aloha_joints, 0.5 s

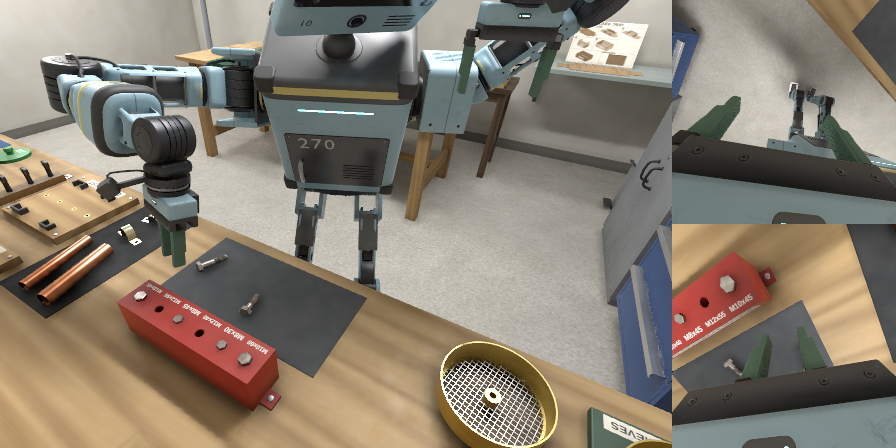R joints 136 53 -104 116 -95 83 104, 503 -262 82, 19 -8 -98, -66 -75 -7, 35. L joints 28 129 43 116 -37 100 -132, 323 287 352, 0 0 -100, 0 -100 0, 110. Torso joints 351. Base. Camera 968 60 504, -81 -5 -58, -8 100 2
[0.485, 2.259, 0.758, 2.020, -0.651, 1.737, -2.309, 1.00, 2.376, 0.925, -1.815, 2.026, -1.655, 1.457, 1.822, 0.32, 0.351, 0.000, 0.000, 0.000]

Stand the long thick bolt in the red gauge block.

[0.485, 2.259, 0.758, 2.022, -0.652, 1.736, -2.309, 1.00, 2.241, 0.978, -1.760, 1.859, -1.265, 1.447, 1.627, 0.32, 0.351, 0.000, 0.000, 0.000]
